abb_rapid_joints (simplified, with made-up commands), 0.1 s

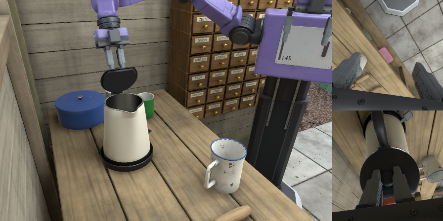R joints 150 48 -7 58 140 90 76, 532 -579 1093, 26 27 -93, -70 71 1, 23. L joints 152 6 69 91 3 -102 100, 355 -56 1203, 0 0 -100, 0 100 0, 94. Torso joints 751. Camera 1189 -200 1360, -83 -27 -48, -33 95 3
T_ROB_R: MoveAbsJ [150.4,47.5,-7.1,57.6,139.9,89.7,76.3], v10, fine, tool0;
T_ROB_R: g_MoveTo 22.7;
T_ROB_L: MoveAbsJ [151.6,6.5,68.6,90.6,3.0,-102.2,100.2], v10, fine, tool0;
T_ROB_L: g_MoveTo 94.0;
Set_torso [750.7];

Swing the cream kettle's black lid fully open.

T_ROB_R: MoveAbsJ [153.9,50.9,-8.5,58.3,140.3,89.9,74.0], v150, fine, tool0;
T_ROB_R: g_MoveTo 0.0;
T_ROB_L: MoveAbsJ [151.8,6.6,68.6,90.8,3.1,-102.2,100.3], v10, fine, tool0;
